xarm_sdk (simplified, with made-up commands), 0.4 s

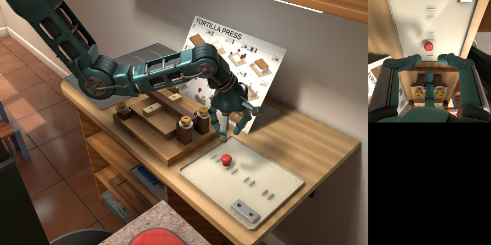R 429 -358 129, 0 1 -100, -83 55 1, 41, tips 0 -29 152, 25 14 152, -25 14 152. Base. Camera -172 -780 723, 57 55 -61, 69 -72 -1
arm.set_servo_cartesian([429.2, -358.1, 128.7, 179.7, 0.4, -123.6])
arm.set_gripper_position(234)
arm.move_thumb(0.0, -28.8, 152.4)
arm.move_index(24.9, 14.3, 152.1)
arm.move_middle(-24.7, 14.3, 152.1)
base.move(0.0, 0.0, 0.0)

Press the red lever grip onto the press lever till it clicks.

arm.set_servo_cartesian([430.3, -366.9, 72.4, 180.1, -0.3, -124.1])
arm.set_gripper_position(235)
arm.move_thumb(0.0, -28.9, 152.6)
arm.move_index(25.0, 14.3, 152.0)
arm.move_middle(-24.2, 14.1, 152.2)
